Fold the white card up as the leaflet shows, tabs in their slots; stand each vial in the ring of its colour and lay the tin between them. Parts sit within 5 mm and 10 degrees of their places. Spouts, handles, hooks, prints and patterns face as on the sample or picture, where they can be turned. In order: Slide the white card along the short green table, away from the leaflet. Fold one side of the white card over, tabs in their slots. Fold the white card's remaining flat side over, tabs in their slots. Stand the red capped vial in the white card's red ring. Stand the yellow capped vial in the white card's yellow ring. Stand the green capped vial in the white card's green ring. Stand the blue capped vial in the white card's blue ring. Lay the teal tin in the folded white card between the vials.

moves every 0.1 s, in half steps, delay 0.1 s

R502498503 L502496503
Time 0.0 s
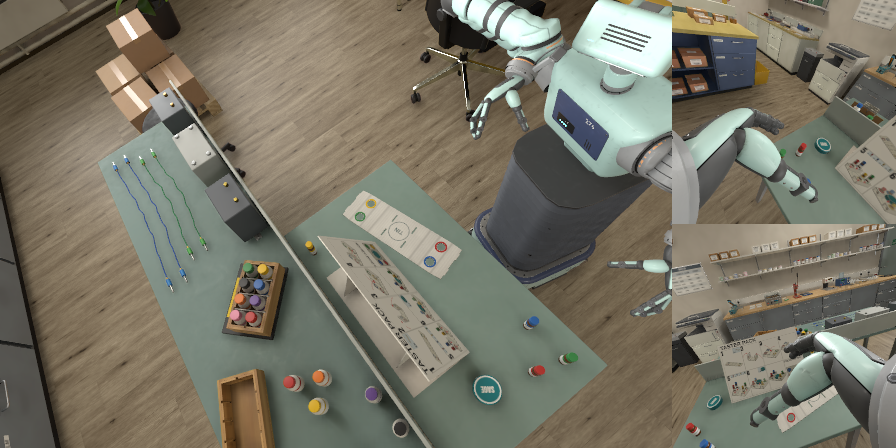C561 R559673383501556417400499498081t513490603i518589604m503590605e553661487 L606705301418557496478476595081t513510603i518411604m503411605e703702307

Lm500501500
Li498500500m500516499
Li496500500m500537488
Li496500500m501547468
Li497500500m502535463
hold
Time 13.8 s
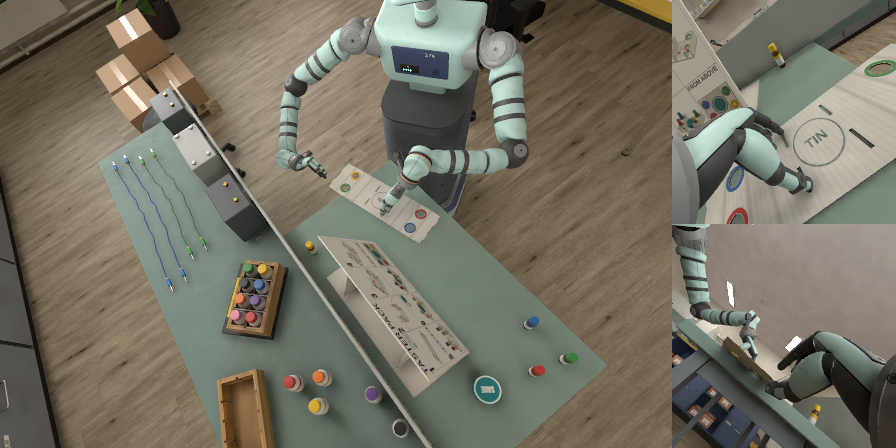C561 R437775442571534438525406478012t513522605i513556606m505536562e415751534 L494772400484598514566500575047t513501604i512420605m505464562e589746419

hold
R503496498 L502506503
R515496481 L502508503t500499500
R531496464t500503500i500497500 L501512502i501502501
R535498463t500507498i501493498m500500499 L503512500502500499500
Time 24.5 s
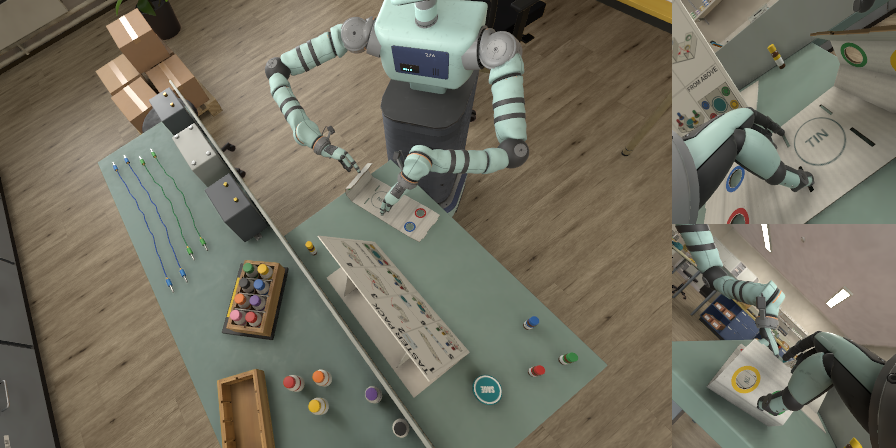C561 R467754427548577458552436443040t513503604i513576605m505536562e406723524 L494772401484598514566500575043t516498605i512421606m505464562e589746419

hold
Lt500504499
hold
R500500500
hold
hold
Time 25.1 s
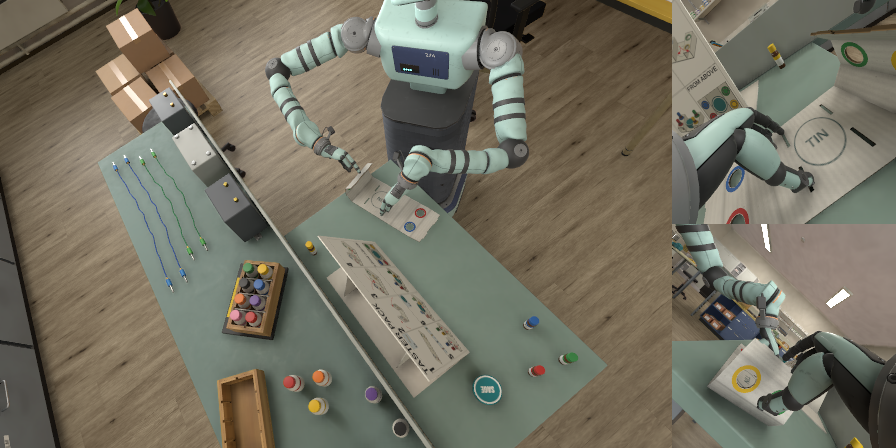C561 R467754427548577458552436443040t513503604i513576605m505536562e406723524 L494772401484598514566500575044t516499604i513420605m505464562e589746419

hold
R510526490494498492500
R518550481488498487500 Lt499504500
R519546478495500494500 Li500498500
R523534480506500508500t500504500i500497500
R525520481519500521500t500507500i500499500
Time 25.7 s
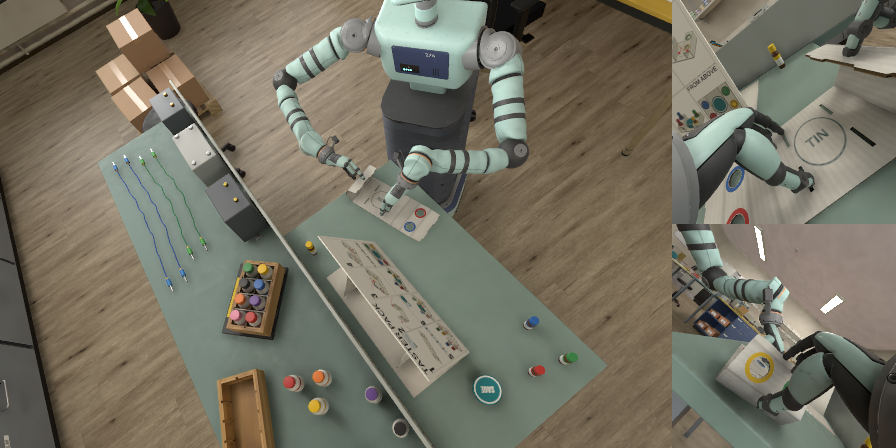C561 R470762424553572455549431447041t513503604i513577605m505536562e410735521 L494772401484598514566500575045t516499604i512420605m505464562e589746419

R525510481526500531500t500503500 Li500499500
R522502483531500537500t500504500i500495500m500500499
R521500484536500541500t500504500i500493500m500500497
R518502487542500549500t500505500i500493500 Li500500499
R513502488546500553500t501507500m500500497
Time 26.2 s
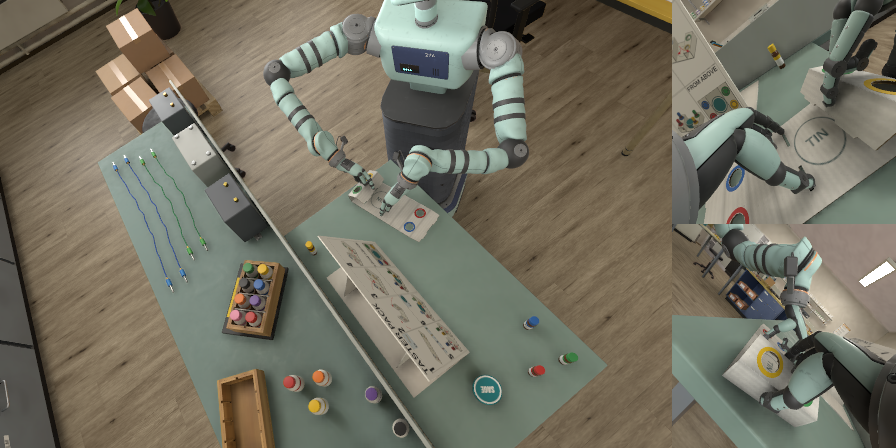C561 R476766419530592475565462434035t512508604i512574605m505536561e413705501 L494772401484598514566500575047t516501604i513419605m505464562e589747419

R509502488543500553500t501507500i500494500m500500497 Lt499501500
R507502492538500547500t501507500 Lt499501500
R505500496529502535500t500507499i500495500m500500498 Li500501501
R505500496519502525500i500495500m500500498
R503500498511500514500t500506499i500494500 Li499502501
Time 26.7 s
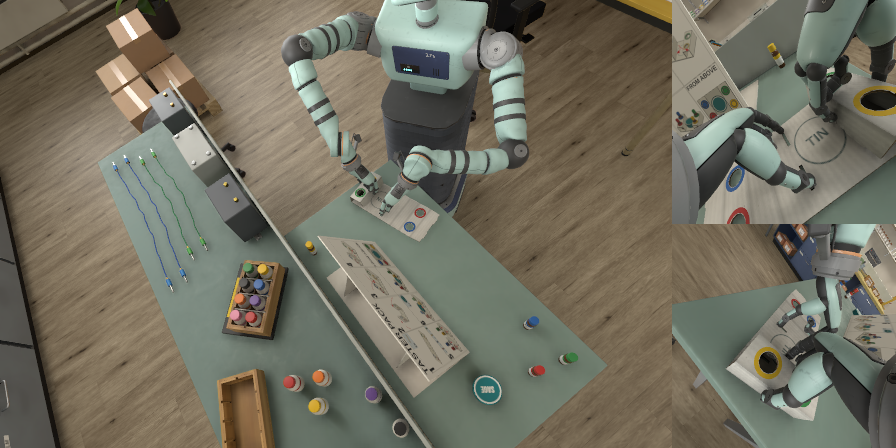C561 R476768418486598512569519430030t513512604i513571605m505537557e445672478 L494773400484598514566500575047t517501604i513419605m505464562e589746419

Lt498501500
Rt500505500i500496500
Rt500504500i500497500 Li499503501
Rt500502500i500498500m500500501
R496494505i500499500m500500502 Li500503500
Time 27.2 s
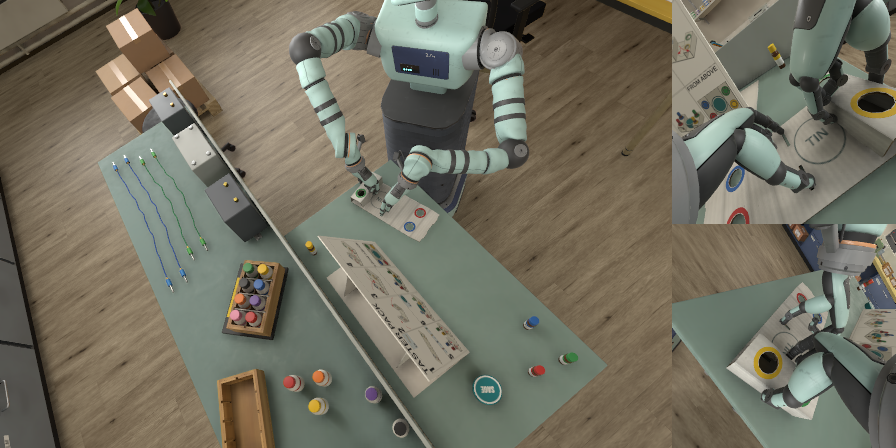C561 R477768418482597515568523430029t513512604i513570605m505537556e447672477 L494772401484598514566500575046t516500604i513419605m505464562e589747419

R493490508t500501500m500500503 Lt498501500
R494492505m500500503 Li500503500
R497498502t500503500
Rt500505499i500495500 Lt497500500i499504501
R500502500t500506499i500494500m500500498
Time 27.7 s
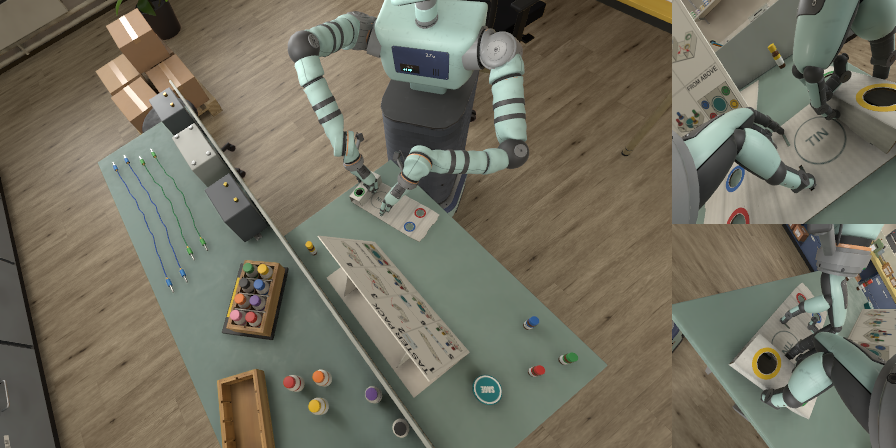C561 R476767419482597515568523430030t513512605i513571605m505536559e446671478 L494773400484598514566500575047t516501604i513419605m505464562e589747419

Ri500493500
Ri500494500 Li500505500
Rt500503500i500497500
Rt500502500i500498500
Rt500501500i500499500m500500501
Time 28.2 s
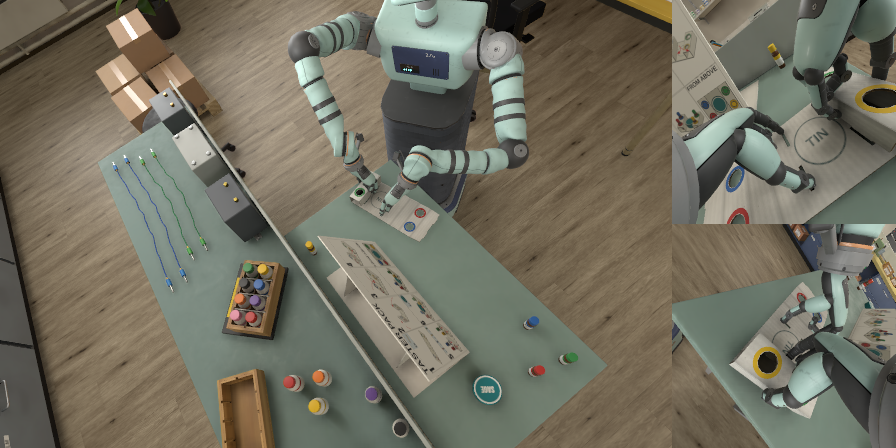C561 R476767419482597515568524430028t513513604i513569605m505536557e446671478 L494773400484598514566500575047t516501604i513419605m505464562e589746419

Li500506501
R503502500t500501500i500499500m500500502
R502506499m500500502
R500508500t500501500i500499500m500500502 Lt497499500
R500506500t500502500i500498500 Li500507502
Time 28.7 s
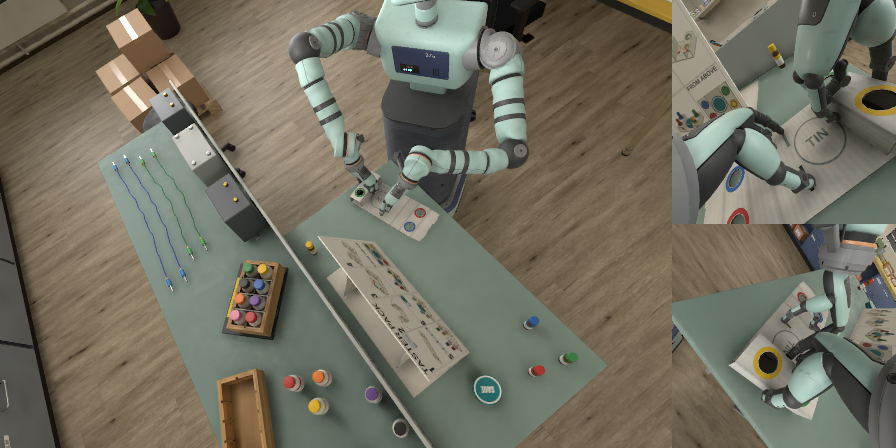C561 R476768418482597515568524430029t513512604i513570605m505536559e446672478 L494773400484598514566500575047t516501604i513419605m505464562e589746419

Rt500504500i500497500
Rt500505500i500496500m500500499
hold
Rt500503500i500497500
R500506503i500498500 Li500507501
R500512503t500502500i500499500
R500516503m500500501 Li500508501
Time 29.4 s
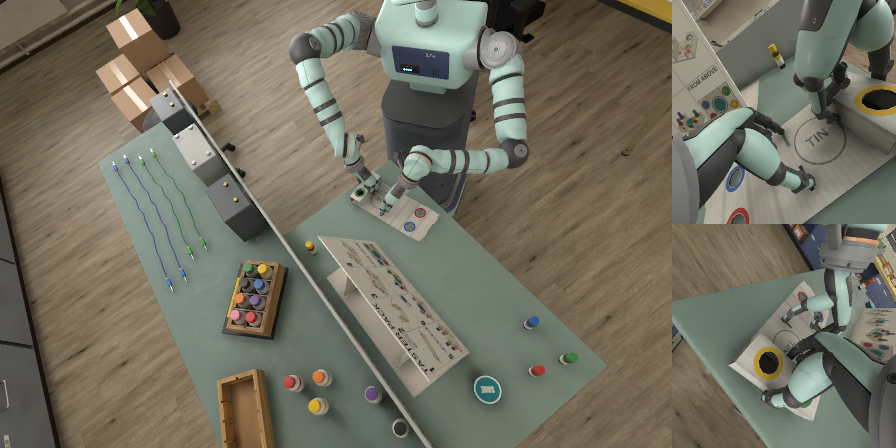C561 R476769418482597515568523430029t512511604i512569605m505536558e446672477 L494772400484598514566501575047t516501604i513420606m505464562e589747420

R498518504t501505500i501498500 Li500508500
Rt501509499i501496500m500501501 Lt498498500
R497512500m500501500 Lt498498500
R497512500503500500500t501511500m500501499
Lt499498500i500504501
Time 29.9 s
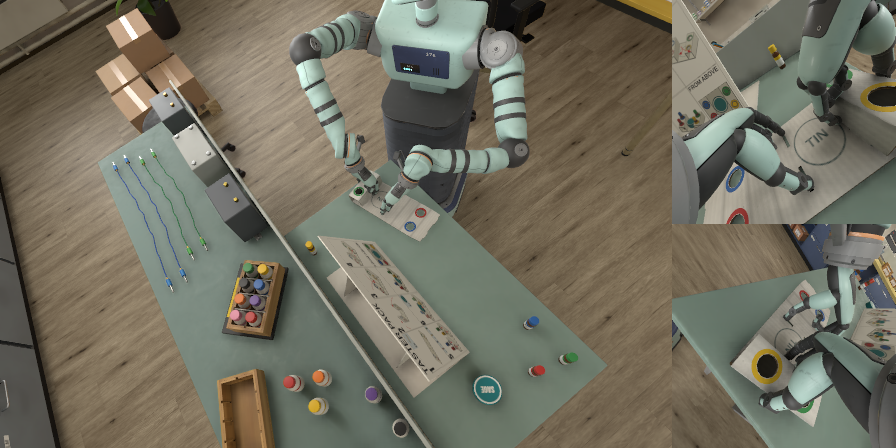C561 R476770419482597514568523430034t513507604i513569605m506537556e446673477 L494772401483598513566501575045t514501604i513423605m505464562e589747420

Li500503501
R497514502i500496500
Lt500497500i500502500
R497516502t500512500i500495500
R497518502 Lt501497500i500502500
Li500501501
Lt501497501
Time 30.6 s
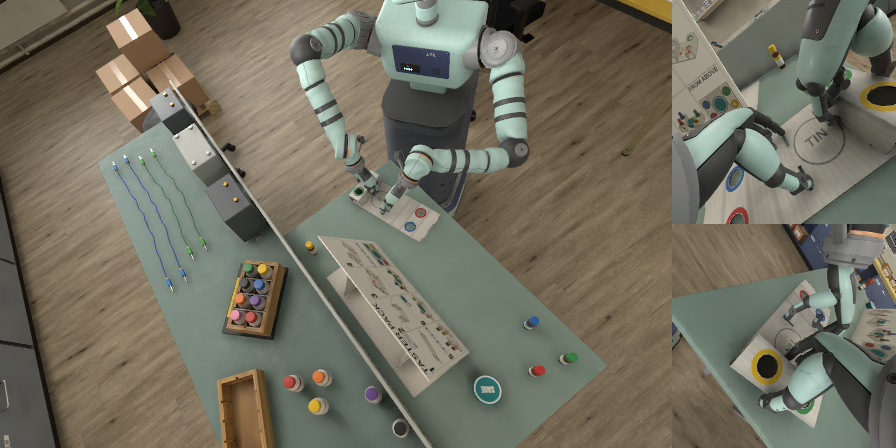C561 R476770418482597514568523430035t513506604i513568605m506538555e446674477 L494772401483598513566501575045t514500604i513422605m505464562e589747420

hold
Lt502497501i500501500
Rt500514499i500494500m500500501 Li499500500
R497510502t501518499i501489500m499500500
R497502502t501519498i501489499m500500499 Li500499499
R498498501i501489499 Lt502498500i500499499
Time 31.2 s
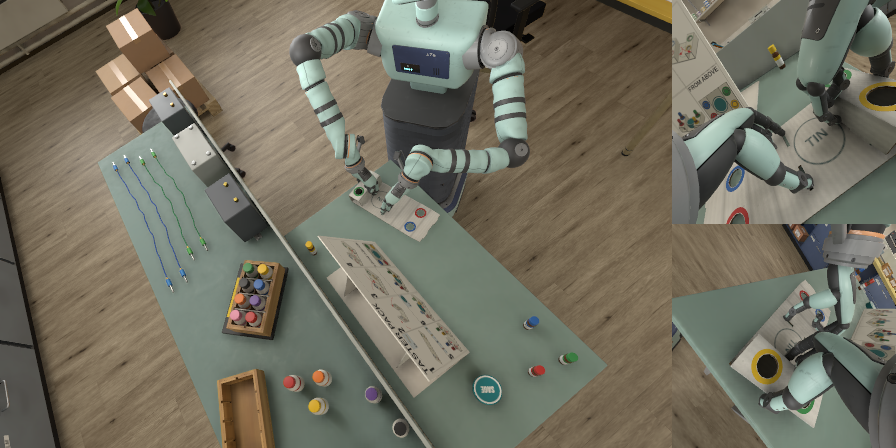C561 R476770418482597515568523430032t513508604i513567605m505538555e446674477 L494772401483598513566501575044t514500604i513423606m505464562e589747420

R500496500t501516499m500500498 Li500498499
Rt500512499i500492499
R503496500t500510500i500493500 Li499497500
Rt500509500i500494500
R502496499t501508500i501494500m500499500 Li499497500
R502496499t501509499i501491499m500499501 Li499497500
Rt501512499i501489499 Lt502498501
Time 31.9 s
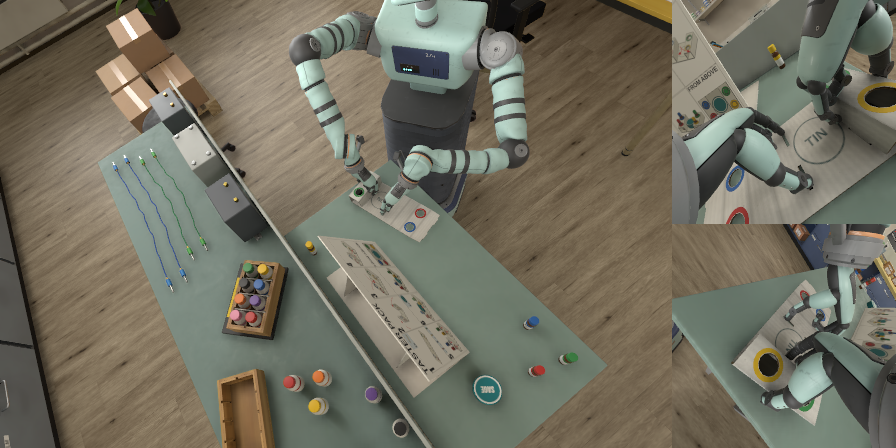C561 R476770419482597515568524430031t512510604i512569605m505537553e446673477 L494772401484598513566501575044t514499604i512422605m505464562e589747419

Rt502513499i501488499 Li499496500
R503496498t502512499i501490499m500501499
R505494496t502511499i501491499 Li500496499
R509494496t501510499i501492499 Li500497499
R509494496t501509500i501493500
R506494495i500495500 Lt503499500
Rt501510500i500496500m500499501 Lt503499500
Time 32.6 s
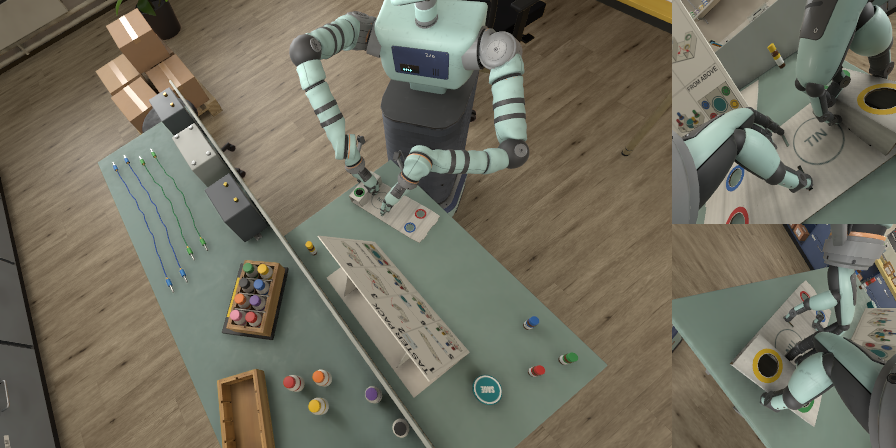C561 R476770418482597515568524430032t512508604i513567605m505538553e447673477 L494772400484598514566500575045t513499605i512420605m505464562e589746419

hold
Rt502514499i501493499 Lt503500500
Rt502517498i501490499 Li501498500
R504496499t502524496i502483497
R503496500t502527495i502480496
Rt502525496m500501499 Lt503500500i502498499
Rt502523497i502482497
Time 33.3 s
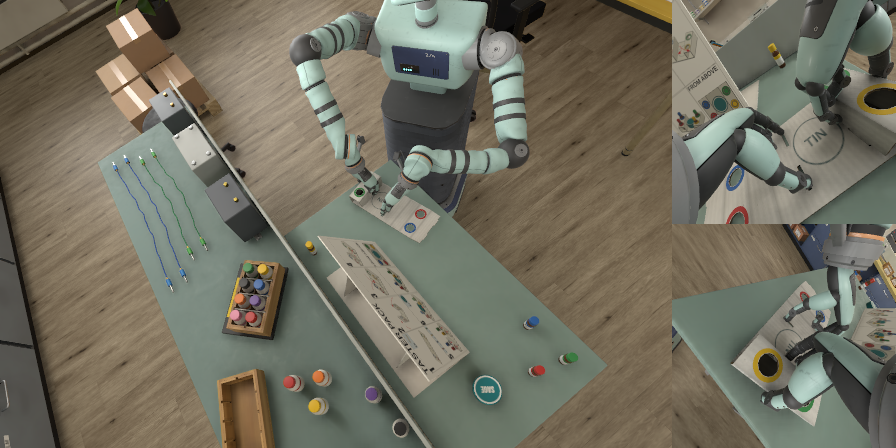C561 R476770418482597515568523430029t512510604i513567605m505537554e447673477 L494772400484598514566500575045t513499604i512420606m505464562e589746419

R500494500498500497500t502520497i502485497 Lt503501500
R500492503493500490500t502518498i501487498
R500492503492500489500t502515498i501488498
R498490504492500489500t501513499i500489499
R497490502490500490500t501511499i501491499 Li500499500
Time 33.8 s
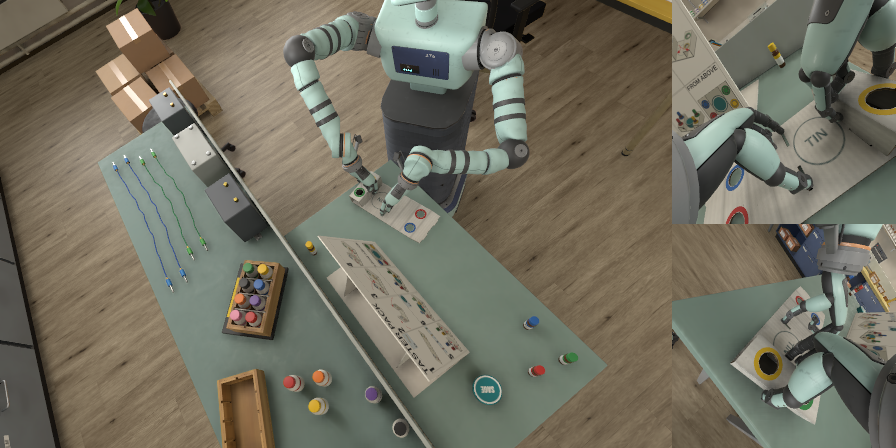C561 R476769418489599509569514429028t513512604i513567605m505538553e442674479 L494772400485598514566500575045t514500604i513420605m505464562e589746419

R500492503491500492500t501508499i501493499 Li500499501
R500494503495500494500t501505500i500496500 Lt502500500
Rt501504500i500498500m500499501
Rt501503500i500499500m500499502
Rt501502500i500499500m500499503 Li499500500
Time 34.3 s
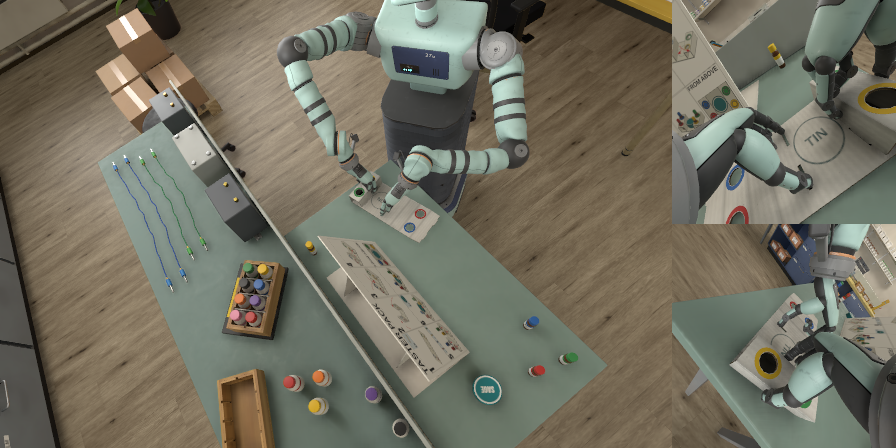C561 R476769419495600504570506429028t512512605i513567605m505538553e436676482 L494772400484598514566500575045t514499604i513420606m505464562e589746419

R500496500t501504500i500496500m500500504
Rt502514498i501487498m500500503
Rt502525495i502477495m500500501
Rt503530492i503472492m500500498 Li499500499
Rt503527493i503475493
Rt503526494i503477495m500500498
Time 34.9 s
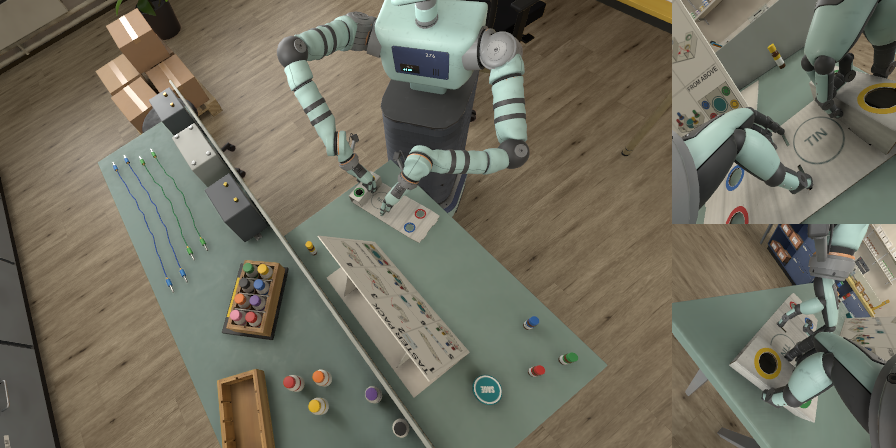C561 R476769419495600504570506429026t512513605i513565605m505537557e436676482 L494772400484598514566500575045t514499604i513420606m505464562e589746419

Rt502522495i501480496m500500498 Li499501500
R500494503499500498500t502519497i501484497
R500492503496500495500t501514498i500487498m500501498
R497492502495500494500t502511499i501491499
R497492502494500495500t501508499i500493499
